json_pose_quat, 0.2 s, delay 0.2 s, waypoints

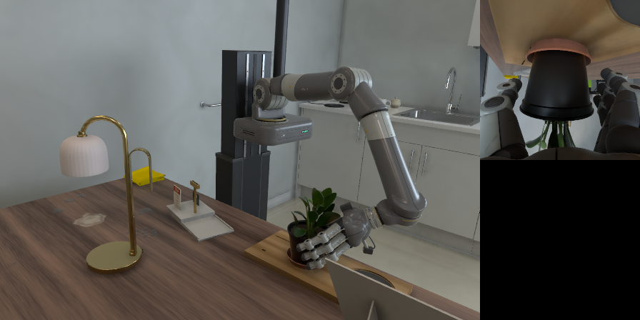R 507 -252 86, -69 -53 -50, 61 -79 -1, 147, tips 0 -86 176, 30 83 178, 0 84 178, -30 84 178. Base. Camera 1103 -1027 616, -73 61 -29, 64 77 3
{"arm": {"position": [0.507, -0.252, 0.086], "rotation": [0.160, 0.819, 0.281, -0.474], "gripper": 0.147, "thumb": [0.000, -0.086, 0.176], "index": [0.030, 0.083, 0.178], "middle": [0.000, 0.084, 0.178], "ring": [-0.030, 0.084, 0.178]}, "base": [0.000, 0.000, 0.000]}

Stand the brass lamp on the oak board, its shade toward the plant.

{"arm": {"position": [0.524, -0.238, 0.097], "gripper": 0.146, "index": [0.030, 0.084, 0.178], "middle": [0.000, 0.083, 0.178], "ring": [-0.030, 0.083, 0.178]}, "base": [0.000, 0.000, 0.001]}
